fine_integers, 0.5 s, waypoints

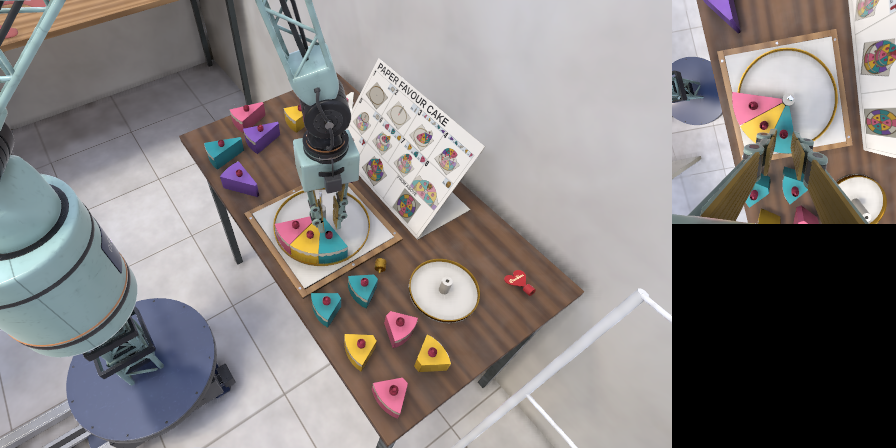R 606 -260 130, 1 0 -100, 95 -31 1, 29. Base. Camera 265 -797 971, 33 49 -80, 83 -56 0
60563,-26018,12983,25407,18341,52,2893,0,0,0

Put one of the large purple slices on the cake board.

61454,-17496,18806,27332,15455,24,3792,-18,-4,1
